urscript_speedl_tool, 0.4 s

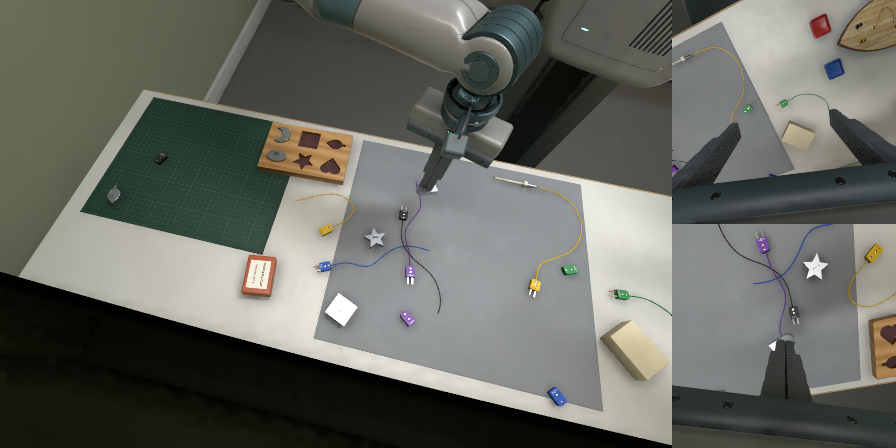R 181 495 318, 1 100 0, -84 0 54, 0. L 540 389 142, 0 100 0, 88 0 -48, 128. Base. Camera 1359, 2 91 42, 100 -3 0

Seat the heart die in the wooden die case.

speedl(in_tool([0.002, 0.148, 0.000, -0.01, 0.00, -1.61]), a=5) # right
rq_move(255) # right
speedl(in_tool([0.000, 0.000, 0.000, 0.00, 0.00, 0.00]), a=5) # left
rq_move(0) # left
set_base([0.000, 0.000, 0.000])
